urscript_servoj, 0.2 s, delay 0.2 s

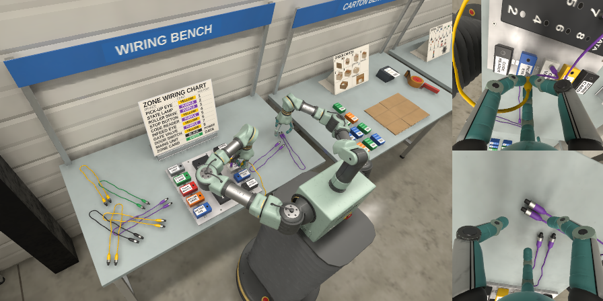R joints 74 42 -69 77 -145 120 6, 576 -313 63, 0 0 -100, -97 25 1, 74, tips 0 -45 147, 39 23 147, -39 23 147. L joints 85 29 -76 111 -135 127 81, 448 103 149, 0 -1 -100, 71 70 -1, 8, tips 0 12 146, 9 -6 146, -11 -7 146. Torso joints 373. Base. Camera -163 764 1332, 48 -42 -77, -58 -81 9
servoj([1.2868, 0.7247, -1.2014, 1.3503, -2.5280, 2.0903, 0.1103]) # right
rq_move(123) # right
set_thumb([0.000, -0.045, 0.147]) # right
set_index([0.039, 0.023, 0.147]) # right
set_middle([-0.039, 0.023, 0.147]) # right
servoj([1.4901, 0.5121, -1.3260, 1.9432, -2.3575, 2.2231, 1.4065]) # left
rq_move(240) # left
set_thumb([0.000, 0.012, 0.146]) # left
set_index([0.009, -0.006, 0.146]) # left
set_middle([-0.011, -0.007, 0.146]) # left
set_torso([0.373])
set_base([0.000, 0.000, 0.0000])

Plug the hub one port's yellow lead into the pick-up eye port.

servoj([1.2859, 0.7248, -1.2010, 1.3512, -2.5280, 2.0901, 0.1103]) # right
servoj([1.4087, 0.5339, -1.3600, 1.9546, -2.4101, 2.1617, 1.4333]) # left
rq_move(255) # left
set_thumb([0.000, -0.004, 0.137]) # left
set_index([-0.009, 0.005, 0.133]) # left
set_middle([0.008, 0.005, 0.133]) # left
set_base([0.000, 0.000, -0.0003])
